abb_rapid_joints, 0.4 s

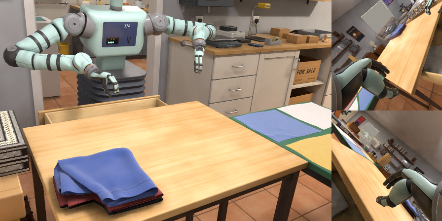R joints 25 68 -35 135 13 -50 80, 484 -187 882, 52 21 -83, 77 31 56, 32, tips 13 17 105, 18 61 105, 3 62 105. L joints 39 82 -25 130 77 -60 51, 485 234 942, 18 -10 -98, -86 46 -21, 44, tips 12 -11 104, 18 -67 105, 3 -67 105. Torso joints 191. Base. Camera 1644 -656 1311, -79 50 -37, 51 86 6
T_ROB_R: MoveAbsJ [25.0,68.5,-34.8,135.2,13.4,-50.3,80.2], vmax, fine, tool0;
T_ROB_R: g_MoveTo 31.5;
T_ROB_R: Set_thumb [12.5,17.4,104.5];
T_ROB_R: Set_index [17.5,61.5,105.1];
T_ROB_R: Set_middle [3.3,61.6,105.2];
T_ROB_L: MoveAbsJ [39.3,82.4,-25.3,130.0,77.3,-59.9,51.1], vmax, fine, tool0;
T_ROB_L: g_MoveTo 43.6;
T_ROB_L: Set_thumb [12.4,-11.1,104.5];
T_ROB_L: Set_index [17.5,-67.3,105.4];
T_ROB_L: Set_middle [3.2,-67.2,105.3];
Set_torso [191.3];
Set_base [0.0,0.0,0.0];

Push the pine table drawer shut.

T_ROB_R: MoveAbsJ [24.7,68.8,-34.6,134.9,13.1,-49.5,80.3], vmax, fine, tool0;
T_ROB_R: g_MoveTo 31.4;
T_ROB_R: Set_thumb [12.7,17.9,104.6];
T_ROB_R: Set_index [17.5,60.7,105.0];
T_ROB_L: MoveAbsJ [40.0,81.9,-25.8,130.1,77.2,-60.8,51.7], vmax, fine, tool0;
T_ROB_L: g_MoveTo 44.0;
T_ROB_L: Set_thumb [12.6,-11.4,104.5];
T_ROB_L: Set_index [17.5,-67.7,105.4];
T_ROB_L: Set_middle [3.2,-67.3,105.3];
Set_base [-9.9,83.9,0.0];
